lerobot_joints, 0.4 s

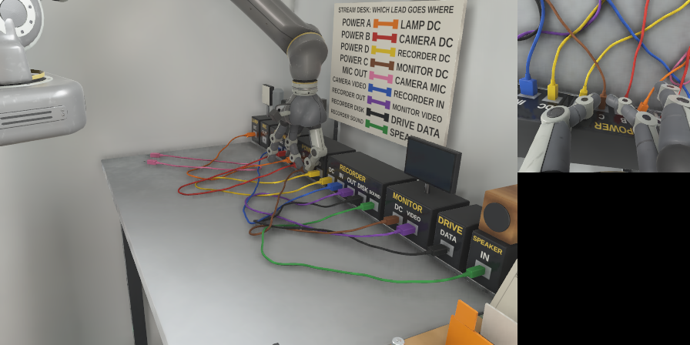R joints -17 60 -39 89 -115 -55 68, 669 -100 911, 4 1 -100, 11 99 2, 8, tips 0 -18 176, 30 95 177, 0 13 178, -30 94 176. Torso joints 878. Base. Camera -112 -824 1267, 62 71 -34, 75 -66 0
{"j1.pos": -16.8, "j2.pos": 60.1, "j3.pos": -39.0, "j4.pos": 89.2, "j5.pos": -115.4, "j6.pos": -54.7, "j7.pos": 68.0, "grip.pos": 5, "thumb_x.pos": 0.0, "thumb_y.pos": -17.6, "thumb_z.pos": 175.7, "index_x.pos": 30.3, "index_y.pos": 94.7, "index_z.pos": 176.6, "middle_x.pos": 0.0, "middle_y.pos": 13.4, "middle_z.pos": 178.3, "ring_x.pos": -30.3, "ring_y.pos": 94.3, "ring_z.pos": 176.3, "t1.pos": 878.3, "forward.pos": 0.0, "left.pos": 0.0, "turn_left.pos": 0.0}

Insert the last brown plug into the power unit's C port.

{"j1.pos": -16.8, "j2.pos": 60.4, "j3.pos": -39.0, "j4.pos": 88.8, "j5.pos": -115.3, "j6.pos": -55.0, "j7.pos": 68.7, "grip.pos": 11, "thumb_x.pos": 0.0, "thumb_y.pos": -23.3, "thumb_z.pos": 175.8, "index_x.pos": 30.3, "index_y.pos": 102.2, "index_z.pos": 172.6, "middle_x.pos": 0.0, "middle_y.pos": 19.3, "middle_z.pos": 178.4, "ring_x.pos": -30.3, "ring_y.pos": 101.7, "ring_z.pos": 172.7, "t1.pos": 878.3, "forward.pos": -0.3, "left.pos": 0.0, "turn_left.pos": 0.0}
